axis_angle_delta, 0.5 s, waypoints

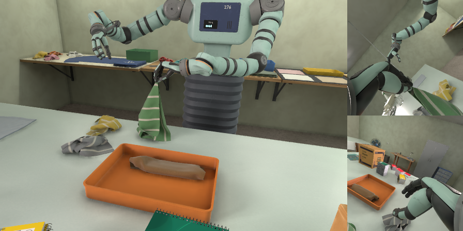R 452 -408 350, 15 46 -87, 99 0 17, 40, tips 13 13 105, 18 66 106, 3 66 106. L 416 -203 265, -2 -63 -78, 3 78 -63, 0, tips 12 -35 105, 18 -39 104, 4 -38 105. Base. Camera 1283 77 470, -90 -22 -37, -25 97 3

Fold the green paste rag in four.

right position: -0.3 1.1 -3.2; rotation: 0.97 0.17 0.16 7.3; gripper: 4.0; thumb: 0.0 -0.1 0.0; index: 0.0 0.0 0.0
left position: 0.1 4.6 3.9; rotation: 0.16 0.04 0.99 15.5; thumb: 0.5 -3.5 -2.0; index: -0.4 2.1 -1.3; middle: 0.0 1.0 -0.6
base: 0.0 0.0 0.0
